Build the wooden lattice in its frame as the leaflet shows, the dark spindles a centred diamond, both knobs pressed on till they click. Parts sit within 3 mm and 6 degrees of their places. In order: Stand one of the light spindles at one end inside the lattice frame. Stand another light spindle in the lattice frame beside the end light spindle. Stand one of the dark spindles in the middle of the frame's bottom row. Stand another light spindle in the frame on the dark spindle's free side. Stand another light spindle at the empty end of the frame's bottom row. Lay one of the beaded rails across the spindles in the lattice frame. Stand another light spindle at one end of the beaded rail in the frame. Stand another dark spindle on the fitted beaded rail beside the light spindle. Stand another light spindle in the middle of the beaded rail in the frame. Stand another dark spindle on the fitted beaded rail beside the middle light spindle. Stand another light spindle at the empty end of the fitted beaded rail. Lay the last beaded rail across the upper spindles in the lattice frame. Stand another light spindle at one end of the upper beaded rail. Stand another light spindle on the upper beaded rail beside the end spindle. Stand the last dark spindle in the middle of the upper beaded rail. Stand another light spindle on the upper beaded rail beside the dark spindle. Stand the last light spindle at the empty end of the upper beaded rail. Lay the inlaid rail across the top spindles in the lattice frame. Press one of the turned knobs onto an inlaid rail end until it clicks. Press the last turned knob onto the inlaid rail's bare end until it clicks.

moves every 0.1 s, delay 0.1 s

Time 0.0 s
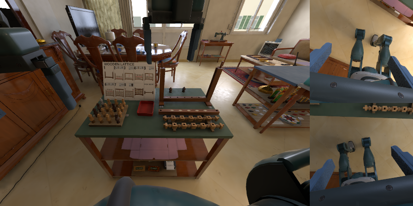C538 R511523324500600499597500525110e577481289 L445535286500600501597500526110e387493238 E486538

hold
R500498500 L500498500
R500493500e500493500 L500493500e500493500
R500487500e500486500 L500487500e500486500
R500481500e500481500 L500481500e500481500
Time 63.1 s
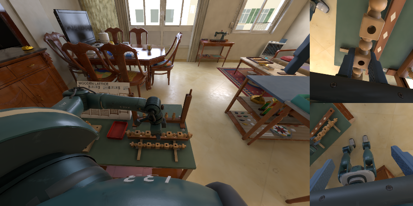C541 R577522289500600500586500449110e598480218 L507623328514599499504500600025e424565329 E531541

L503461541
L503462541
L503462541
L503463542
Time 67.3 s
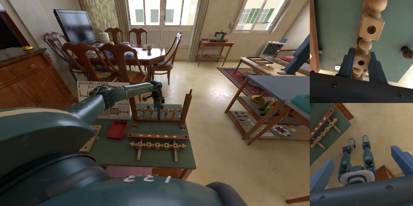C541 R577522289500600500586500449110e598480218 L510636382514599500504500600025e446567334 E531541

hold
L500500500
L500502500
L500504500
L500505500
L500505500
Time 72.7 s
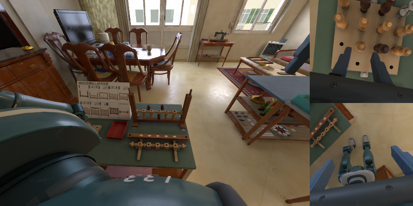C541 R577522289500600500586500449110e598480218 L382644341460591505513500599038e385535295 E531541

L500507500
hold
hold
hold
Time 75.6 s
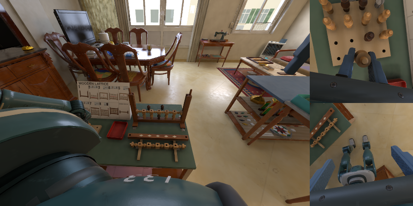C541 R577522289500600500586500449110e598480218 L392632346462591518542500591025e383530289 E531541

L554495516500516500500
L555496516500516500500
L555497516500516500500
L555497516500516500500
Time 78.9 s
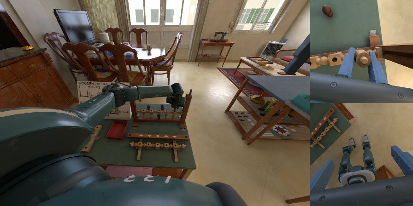C541 R577522289500600500586500449110e598480218 L538625382516591539592500462025e458565335 E531541

L499506500
L500506500
L500506500
L500506500
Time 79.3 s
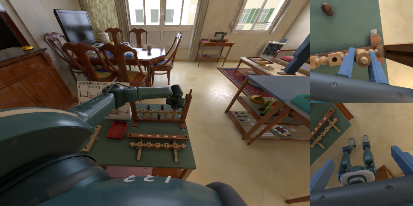C541 R577522289500600500586500449110e598480218 L538627382516591539593500462025e458566335 E531541

L500504500
L500502500
hold
hold
L500502500499500501513
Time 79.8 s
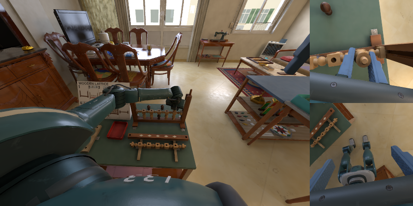C541 R577522289500600500586500449110e598480218 L538629382516590539593500462025e458567335 E531541

hold
hold
hold
L499496496500499500500
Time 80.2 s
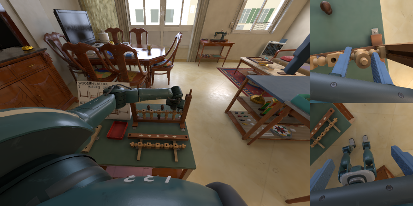C541 R577522289500600500586500449110e598480218 L538629382516591539593500462038e459567335 E531541

L496492489500498500500
L489487479501495500500
L481481469501492500500
L471480468500490500500
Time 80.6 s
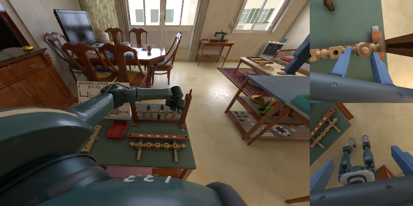C541 R577522289499600500586500449110e598480218 L536626377514591540594500465038e455566335 E531541

L458484476500489500500
L449490485499488500500
L445494493499487500500
L444496497500487500500
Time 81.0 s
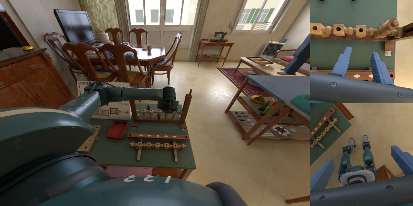C541 R577522289499600500586500449110e598480218 L519619367509590542598500480038e439563335 E531541

L443498497500488501500
L443497497499488501500
L443497498499488500500
L444498498500487500500
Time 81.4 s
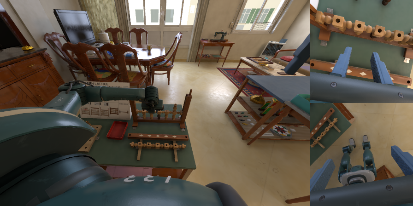C541 R577522289499600500586500449110e598480218 L495618366501591542600500499038e421559329 E531541

L444498497500487501500
L444499496500486501500
L444501496500485500500
L444503496500485500500
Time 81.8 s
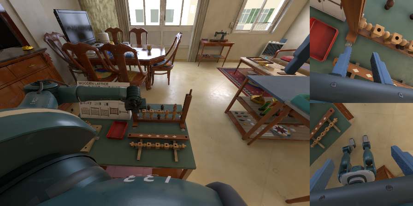C541 R577522289499600500586500449110e598480218 L471617364492591542598500518038e404553319 E531541

L444504496500484500500
L444506495500483501500
L445507494500482501500
L445509494500482500500
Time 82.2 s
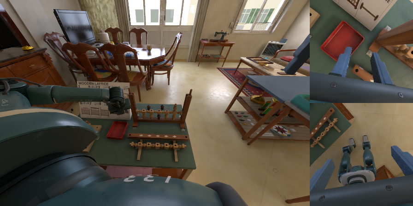C541 R577522289499600500586500449110e598480218 L447619363483591539591500541038e392545308 E531541

L446511493500482500500
L447511493500481500500
L448512493500481500500
L448512493500481500500
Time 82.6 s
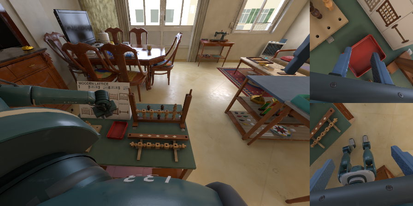C541 R577522289499600500586500449110e598480218 L427623360474591533579500561038e387538299 E531541

L449512493500481500500
L450512493500481501500
L450512493500482501500
L455516493500482500500e499501498
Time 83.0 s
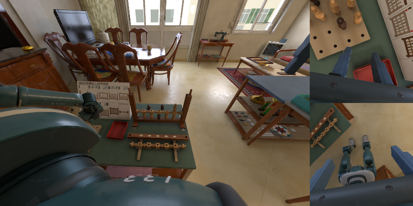C541 R577522289499600500586500449110e598480218 L402629357465591524556500583038e384534294 E531541

L462520494500481500500e500507502
L472526496500481500500
L482532497500482500500
L490532498500485500500
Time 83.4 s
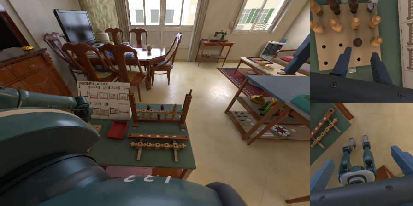C541 R577522289500600500586500449110e598480218 L385638354460591513531500595038e385537296 E531541

L496525499500489501500
L500516499500493501500
hold
L500501500
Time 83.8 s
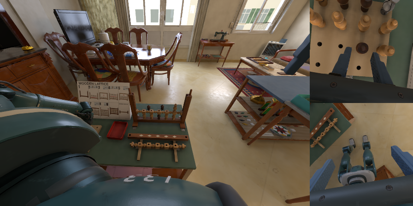C541 R577522289500600500586500449110e598480218 L382649354458590505513501599038e388543302 E531541

hold
hold
L498504501
L495510501501500499500
L493516502
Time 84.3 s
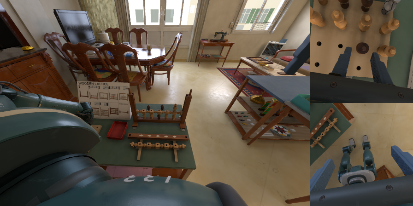C541 R577522289500600500586500449110e598480218 L382650354458590505513501599038e389544303 E531541

L491519502
L492518501
L494513501
L497506500
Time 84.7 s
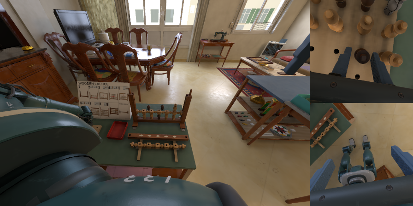C541 R577522289500600500586500449110e598480218 L379657354458591506513500599038e391547305 E531541

hold
hold
L500500500500500500477
hold
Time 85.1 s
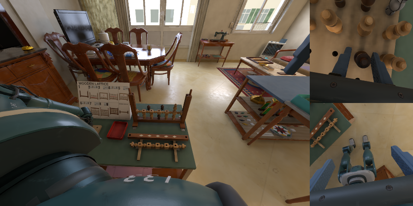C541 R577522289500600500586500449110e598480218 L378659354458591506513500599038e391548306 E531541

hold
hold
hold
hold
L500498500
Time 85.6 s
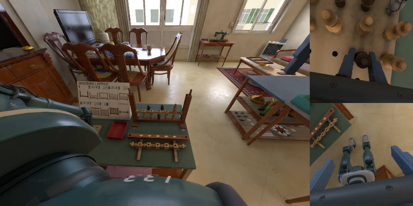C541 R577522289500600500586500449110e598480218 L378659354458591506513500599025e391548306 E531541

L500491500
L500480500
L502466500500504500500
L506455501500509500500
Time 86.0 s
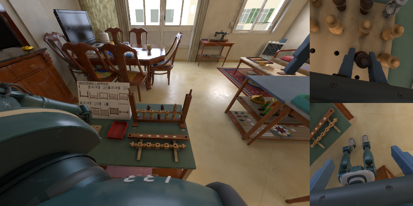C541 R577522289500600500586500449110e598480218 L378654354458591506513500599025e390546304 E531541

L517453503500514500500
L530459504499516500500
L542472505499517500500
L550484507500516500500
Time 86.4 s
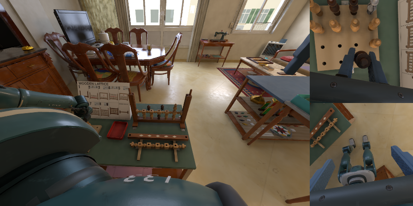C541 R577522289500600500586500449110e598480218 L387634356461591515534500594025e385536296 E531541

L554492507500515500500
L556495507500514500500
L556496507500514500500
L555496507500514500500
